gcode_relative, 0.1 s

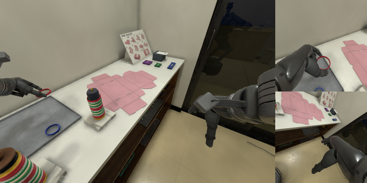R 391 -194 977, 0 0 -100, 100 0 0, 96, tips 15 -12 123, 21 106 124, 4 106 125, -13 107 122, -28 104 102. L 583 439 962, 43 -42 -80, -68 -73 2, 38, tips 15 -9 125, 15 -82 125, 6 -43 68, -10 -41 61, -21 -40 55. Base. Camera 176 1 1266, 80 0 -60, 0 -100 0

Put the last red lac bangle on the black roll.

T1 G91 G1 X0.3 Y-0.3 Z-0.2
T2 G91 G1 X-0.5 Y-15.9 Z5.7 A-0.1 B-0.3 C-4.2 S23.3
T2 M100 (thumb) 1.0 -1.2 0.0
